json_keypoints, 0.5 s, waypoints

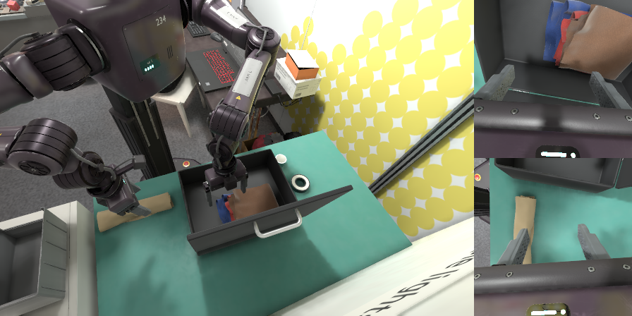R 318 -312 260, 11 26 -96, 92 -39 0, 68. L 476 -129 172, 17 -14 -98, 51 86 -3, 107. Base. Camera 655 -407 848, -28 50 -82, 83 56 6
{"right": {"points": [304.6, -343.4, 374.9, 277.0, -295.2, 259.7, 358.4, -329.4, 259.7]}, "left": {"points": [455.4, -112.4, 288.7, 507.9, -74.3, 169.5, 443.4, -183.2, 173.5]}, "base": [0.0, 0.0, 0.000]}

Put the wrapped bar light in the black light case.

{"right": {"points": [254.7, -327.2, 325.7, 225.2, -288.9, 207.4, 303.3, -330.1, 207.5]}, "left": {"points": [536.7, -3.7, 317.9, 533.0, 48.0, 192.5, 535.2, -78.1, 204.4]}}
